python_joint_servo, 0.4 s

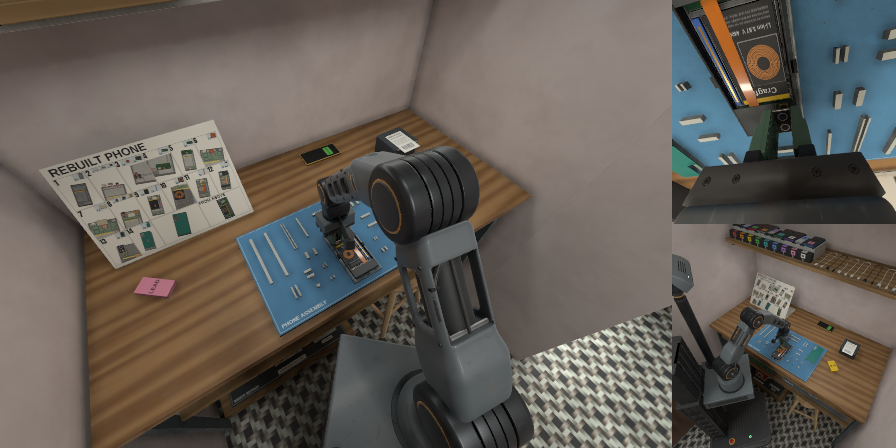R joints -33 37 101 0 42 -7, 455 255 53, 0 0 -100, -65 76 0, 19. Torso joints 526. Base. Head 10 53. Camera 13 179 696, 60 10 -80, 17 -99 0
arm.servo_j([-0.575, 0.652, 1.756, -0.003, 0.736, -0.126])
arm.gripper.move(0.019)
torso.move(0.526)
base.move(0.000, 0.000, 0.000)
head.move(0.168, 0.920)

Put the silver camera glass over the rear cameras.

arm.servo_j([-0.576, 0.662, 1.756, -0.003, 0.725, -0.133])
arm.gripper.move(0.015)
